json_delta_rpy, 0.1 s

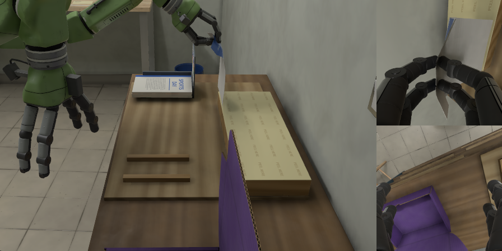R 569 -105 266, 0 0 -100, 0 100 0, 126, tips 18 -74 147, 18 74 147, -18 74 147, -18 -74 147. L 653 538 271, 72 29 -63, -59 -23 -77, 0, tips 19 4 145, 18 -6 146, -18 -6 146, -18 4 144. Base. Camera 969 -575 644, -29 81 -50, 94 34 2

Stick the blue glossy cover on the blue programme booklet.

{"left": {"position": {"x": -22.8, "y": -7.0, "z": 0.1}}}
